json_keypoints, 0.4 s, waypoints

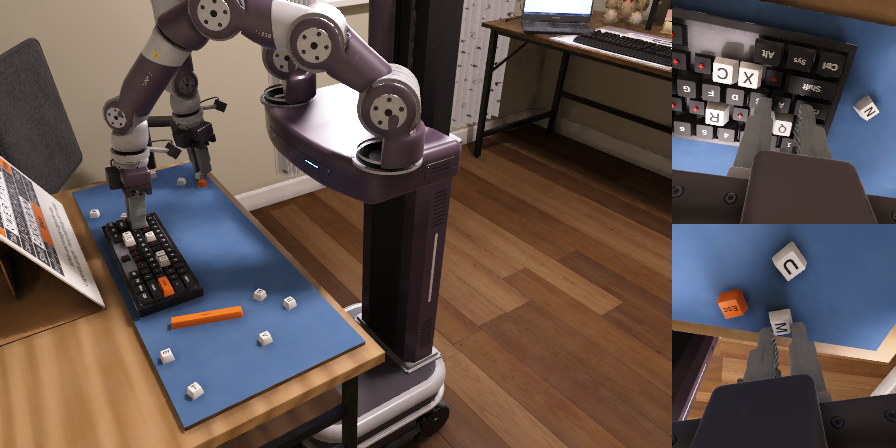R 255 -294 792, -10 -3 -99, 39 -92 -1, 14. L 463 -109 811, 12 -1 -99, -2 -100 0, 22. Base. Camera 623 906 1399, -45 -71 -54, -84 54 -1
{"right": {"points": [267.8, -290.2, 911.0, 248.8, -278.2, 791.9, 262.0, -309.7, 791.5]}, "left": {"points": [448.4, -108.8, 930.4, 462.4, -130.4, 811.3, 463.2, -88.5, 811.2]}, "base": [0.0, 0.0, 0.000]}

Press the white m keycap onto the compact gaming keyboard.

{"right": {"points": [267.9, -290.7, 912.9, 249.3, -279.5, 793.8, 261.8, -309.4, 793.4]}, "left": {"points": [447.6, -108.9, 931.4, 461.4, -134.3, 812.3, 462.4, -84.5, 812.2]}, "base": [0.1, -0.1, 0.000]}
